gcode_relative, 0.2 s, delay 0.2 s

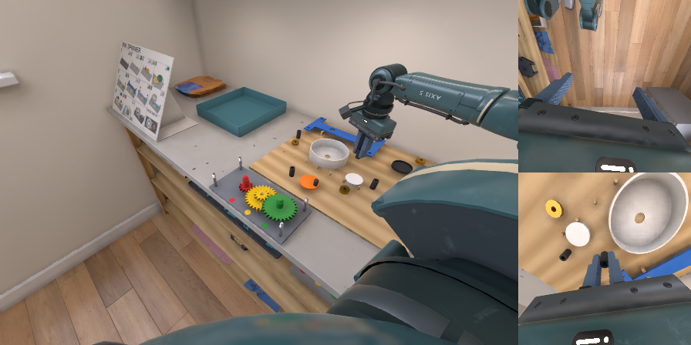R 341 -598 77, 0 0 -100, 97 -25 0, 14. L 289 269 150, 0 0 -100, 0 100 0, 110. Base. Head -36 42. Camera 97 -49 458, 60 -44 -67, -59 -81 0

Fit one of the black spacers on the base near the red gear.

T1 G91 G1 X16.2 Y47.7 Z3.1 A0.0 B0.0 C0.0 S0.1
